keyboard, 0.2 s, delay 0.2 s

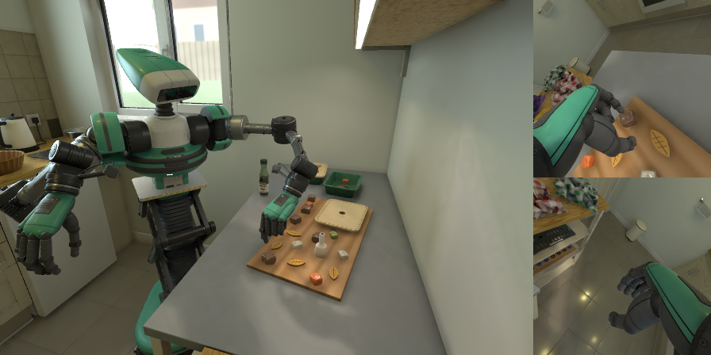R -424 364 462, 0 100 0, -10 -1 -99, 40, tips 15 19 124, 21 74 125, 4 74 126, -12 75 122, -27 77 109. L 21 456 691, -1 100 1, 75 0 66, 29, tips 15 -16 125, 15 -77 126, 6 -44 74, -10 -40 66, -21 -39 59. Base. Camera 540, 0 36 93, 100 0 0

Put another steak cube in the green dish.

L> a5 f1 s7 e2
